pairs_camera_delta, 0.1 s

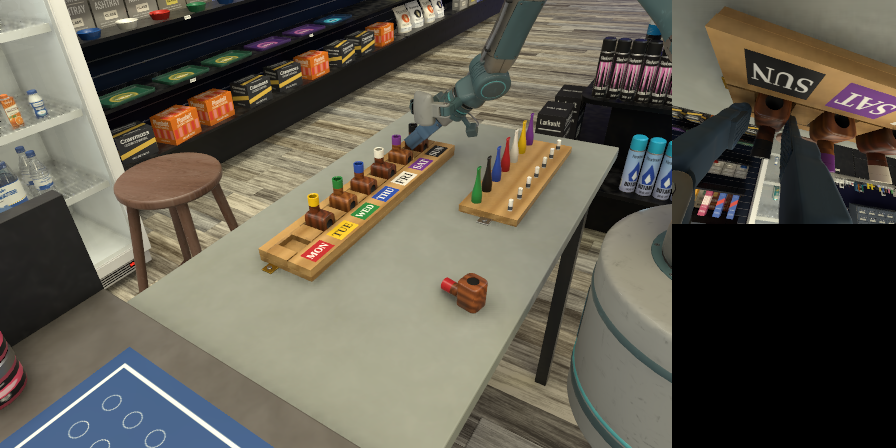R 187 -202 1207, -53 42 74, -58 46 -67, 41. Base. Camera 559, -8 -83 -55

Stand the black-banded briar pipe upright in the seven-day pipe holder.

position x=-1 y=+1 z=+0 grip=+6 | base forward=+0 left=+0 turn_left=+0.0
